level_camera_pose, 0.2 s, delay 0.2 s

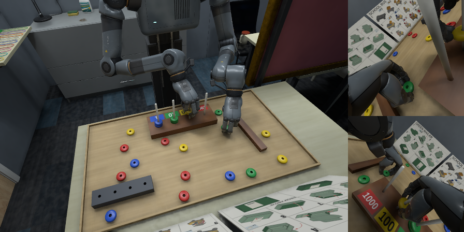R 44 544 554, 0 100 -1, 50 -1 -87, 28, tips 17 23 124, 25 68 125, 6 68 124, -14 43 57. L 197 609 512, 1 100 0, 14 0 99, 29, tips 17 -24 124, 26 -69 125, 6 -68 125, -13 -42 57. Base. Camera 631, -3 72 69, 100 4 0
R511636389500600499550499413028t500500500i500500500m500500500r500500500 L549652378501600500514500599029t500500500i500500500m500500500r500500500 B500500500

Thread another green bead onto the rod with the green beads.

R510629388500600499549499413031t500498500i500501500m500501500 L549651378501600500514499599014t501488498i499507499m500506498r500501500
